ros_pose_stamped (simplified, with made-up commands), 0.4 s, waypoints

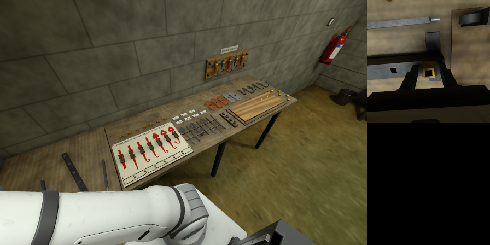R 222 392 65, 0 1 -100, 96 -29 0, 44. Base. Camera -22 89 774, 48 -53 -70, -74 -67 0
pose: {position: {x: 0.2217, y: 0.3922, z: 0.0652}, orientation: {x: -0.804, y: -0.595, z: -0.006, w: 0.004}}
gripper: {position: 0.0445}
base: {forward: 0.0000, left: 0.0000, turn_left: 0.000}

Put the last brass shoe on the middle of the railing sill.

pose: {position: {x: 0.2283, y: 0.3938, z: 0.0946}, orientation: {x: -0.813, y: -0.583, z: -0.006, w: 0.006}}
gripper: {position: 0.0565}
base: {forward: -0.0001, left: 0.0000, turn_left: 0.000}
